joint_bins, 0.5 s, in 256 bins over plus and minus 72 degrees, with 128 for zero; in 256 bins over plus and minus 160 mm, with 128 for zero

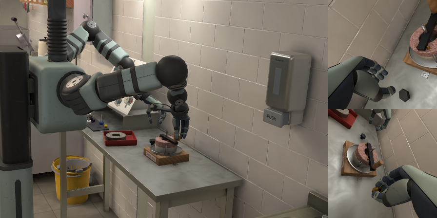R joints 122 48 54 121 37 3 -64, 467 -132 892, -1 0 -100, 71 71 -1, 9, tips 13 28 104, 17 50 105, 3 50 105, -10 45 102. L joints 129 33 33 114 24 12 -37, 521 151 867, -1 -3 -100, -94 35 -1, 27, tips 12 -19 104, 18 -59 105, 4 -59 105, -11 -60 102. Torso joints 663. Base. Camera -336 -1463 1394, 47 85 -25, 88 -47 5

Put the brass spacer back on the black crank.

126 93 138 111 130 127 152 0 128 128 128 128 128 128 128 128 128 128 128 128 121 133 124 124 121 128 111 85 128 128 128 128 128 128 128 128 128 128 128 128 128 128 128 128
